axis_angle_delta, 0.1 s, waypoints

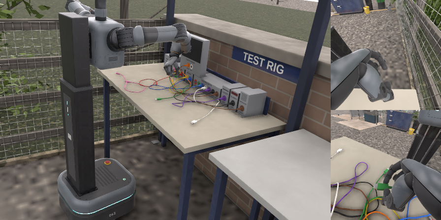R 478 -172 955, 5 -48 -88, -100 -5 -3, 3, tips 14 32 107, 25 57 109, 6 45 63, -14 43 57. L 280 440 988, 5 47 -88, 97 19 16, 18, tips 17 -22 108, 26 -70 109, 6 -44 75, -13 -40 67. Base. Camera -771 -1588 1568, 59 70 -41, 78 -62 7

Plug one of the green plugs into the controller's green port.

right position: 3.6 -0.3 -1.0; rotation: -0.01 0.00 1.00 26.8; gripper: 0.1; thumb: 0.7 2.1 -1.2; index: -0.2 -2.0 -1.5; middle: 0.0 0.0 0.0; ring: 0.0 0.0 0.0
left position: 0.0 -0.1 0.0; rotation: 0.09 0.55 -0.83 0.6; gripper: 1.8; thumb: 0.0 0.0 0.0; index: 0.1 0.0 0.0; middle: 0.0 0.0 0.0; ring: 0.0 0.0 0.0
base: 0.0 0.0 0.0
